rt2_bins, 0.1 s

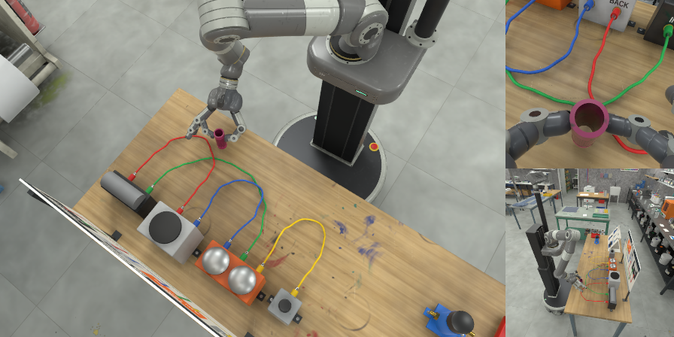R 416 -266 77, 74 19 -64, 30 -95 7, 30, tips 0 -30 157, 30 95 176, 0 23 160, -30 96 176. Base. Camera 827 229 1297, -29 -26 -92, -54 84 -7

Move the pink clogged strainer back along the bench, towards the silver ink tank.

0 128 129 124 128 128 128 229 128 128 128 128 128 128 128 128 128 128 128 128 128 128 128
